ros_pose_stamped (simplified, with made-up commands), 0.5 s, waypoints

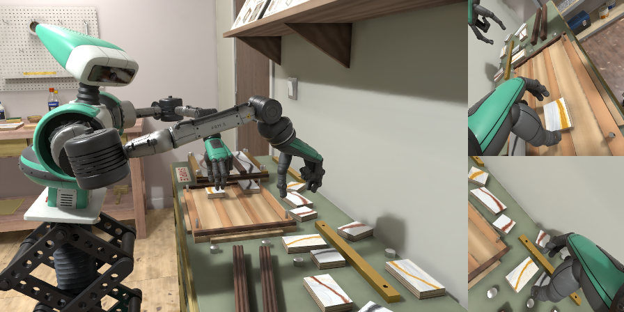R 568 -416 169, 0 1 -100, 96 29 0, 64, tips 15 7 124, 24 86 126, 6 87 125, -10 41 66, -21 39 60. L 429 -65 85, 1 0 -100, -19 98 0, 67, tips 15 -5 124, 24 -88 125, 7 -88 125, -10 -40 65, -22 -39 59. Base. Camera 257 -1189 463, 20 95 -25, 98 -21 -2
right_pose: {position: {x: 0.5677, y: -0.4161, z: 0.1691}, orientation: {x: -0.598, y: -0.802, z: -0.003, w: 0.003}}
right_gripper: {position: 0.0641}
right_thumb: {thumb_x: 0.0153, thumb_y: 0.0072, thumb_z: 0.1244}
right_index: {index_x: 0.0240, index_y: 0.0860, index_z: 0.1258}
right_middle: {middle_x: 0.0063, middle_y: 0.0867, middle_z: 0.1253}
right_ring: {ring_x: -0.0099, ring_y: 0.0405, ring_z: 0.0656}
right_little: {little_x: -0.0210, little_y: 0.0393, little_z: 0.0597}
left_pose: {position: {x: 0.4294, y: -0.0655, z: 0.0850}, orientation: {x: -0.097, y: 0.995, z: 0.001, w: 0.004}}
left_gripper: {position: 0.0674}
left_thumb: {thumb_x: 0.0150, thumb_y: -0.0055, thumb_z: 0.1244}
left_index: {index_x: 0.0239, index_y: -0.0880, index_z: 0.1252}
left_middle: {middle_x: 0.0066, middle_y: -0.0879, middle_z: 0.1253}
left_ring: {ring_x: -0.0099, ring_y: -0.0402, ring_z: 0.0649}
left_little: {little_x: -0.0216, little_y: -0.0391, little_z: 0.0588}
base: {forward: 0.0000, left: 0.0000, turn_left: 0.000}

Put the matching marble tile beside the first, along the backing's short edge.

right_pose: {position: {x: 0.5676, y: -0.4160, z: 0.1696}, orientation: {x: -0.598, y: -0.802, z: -0.004, w: 0.003}}
right_gripper: {position: 0.0640}
right_thumb: {thumb_x: 0.0153, thumb_y: 0.0069, thumb_z: 0.1244}
right_index: {index_x: 0.0239, index_y: 0.0857, index_z: 0.1258}
right_middle: {middle_x: 0.0063, middle_y: 0.0869, middle_z: 0.1253}
right_ring: {ring_x: -0.0100, ring_y: 0.0405, ring_z: 0.0658}
right_little: {little_x: -0.0206, little_y: 0.0393, little_z: 0.0597}
left_pose: {position: {x: 0.4284, y: -0.0647, z: 0.0917}, orientation: {x: -0.485, y: 0.875, z: 0.003, w: 0.003}}
left_gripper: {position: 0.0681}
left_thumb: {thumb_x: 0.0151, thumb_y: -0.0055, thumb_z: 0.1244}
left_index: {index_x: 0.0239, index_y: -0.0885, index_z: 0.1252}
left_middle: {middle_x: 0.0065, middle_y: -0.0881, middle_z: 0.1253}
left_ring: {ring_x: -0.0100, ring_y: -0.0401, ring_z: 0.0650}
left_little: {little_x: -0.0211, little_y: -0.0391, little_z: 0.0590}
